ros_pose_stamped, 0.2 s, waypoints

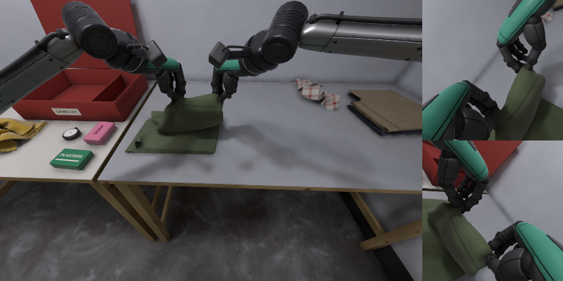R 614 -31 158, 15 9 -98, 86 47 18, 0, tips 15 48 120, 24 59 126, 5 59 126, -13 51 122, -28 53 109. L 614 96 163, 16 -9 -98, -85 50 -19, 0, tips 15 -50 119, 23 -59 126, 4 -58 126, -13 -51 122, -27 -52 110. Base. Head 0 27. Camera 220 0 384, 71 0 -70, 0 -100 0
right_pose: {position: {x: 0.6145, y: -0.0310, z: 0.1583}, orientation: {x: 0.508, y: 0.857, z: 0.078, w: 0.044}}
right_gripper: {position: 0.0000}
right_thumb: {thumb_x: 0.0153, thumb_y: 0.0475, thumb_z: 0.1203}
right_index: {index_x: 0.0238, index_y: 0.0594, index_z: 0.1258}
right_middle: {middle_x: 0.0049, middle_y: 0.0588, middle_z: 0.1265}
right_ring: {ring_x: -0.0127, ring_y: 0.0510, ring_z: 0.1216}
right_little: {little_x: -0.0279, little_y: 0.0526, little_z: 0.1090}
left_pose: {position: {x: 0.6142, y: 0.0964, z: 0.1629}, orientation: {x: -0.493, y: 0.865, z: -0.079, w: 0.050}}
left_gripper: {position: 0.0000}
left_thumb: {thumb_x: 0.0147, thumb_y: -0.0499, thumb_z: 0.1193}
left_index: {index_x: 0.0226, index_y: -0.0593, index_z: 0.1260}
left_middle: {middle_x: 0.0044, middle_y: -0.0582, middle_z: 0.1261}
left_ring: {ring_x: -0.0130, ring_y: -0.0510, ring_z: 0.1216}
left_little: {little_x: -0.0273, little_y: -0.0519, little_z: 0.1095}
base: {forward: 0.0000, left: 0.0000, turn_left: 0.000}
head: {pan: -0.001, tilt: 0.470}

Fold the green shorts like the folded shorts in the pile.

right_pose: {position: {x: 0.6205, y: -0.0312, z: 0.1534}, orientation: {x: 0.508, y: 0.857, z: 0.076, w: 0.040}}
right_thumb: {thumb_x: 0.0210, thumb_y: 0.0773, thumb_z: 0.1013}
right_index: {index_x: 0.0193, index_y: 0.0345, index_z: 0.1144}
right_middle: {middle_x: 0.0051, middle_y: 0.0429, middle_z: 0.1185}
right_little: {little_x: -0.0278, little_y: 0.0526, little_z: 0.1090}
left_pose: {position: {x: 0.6202, y: 0.0967, z: 0.1579}, orientation: {x: -0.493, y: 0.865, z: -0.077, w: 0.046}}
left_thumb: {thumb_x: 0.0207, thumb_y: -0.0768, thumb_z: 0.1023}
left_index: {index_x: 0.0193, index_y: -0.0331, index_z: 0.1138}
left_middle: {middle_x: 0.0050, middle_y: -0.0436, middle_z: 0.1186}
left_ring: {ring_x: -0.0130, ring_y: -0.0508, ring_z: 0.1215}
left_little: {little_x: -0.0272, little_y: -0.0519, little_z: 0.1095}
base: {forward: 0.0012, left: 0.0000, turn_left: 0.000}
head: {pan: -0.002, tilt: 0.472}
